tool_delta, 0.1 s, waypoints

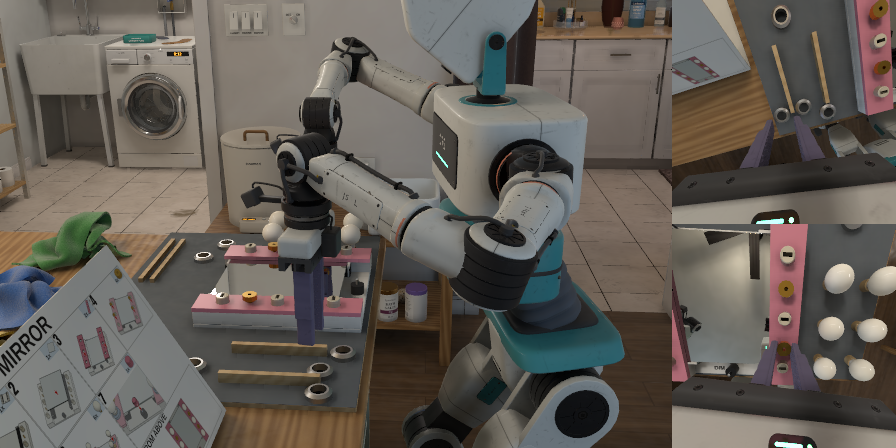R -39 568 1448, 0 100 0, 21 -1 98, 25. L -48 531 990, 0 100 0, 25 0 97, 38. Base. Camera 651, -1 35 94, 100 2 0

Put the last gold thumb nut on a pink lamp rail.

R500500501500500501492 L499501500500500501500 B500500500
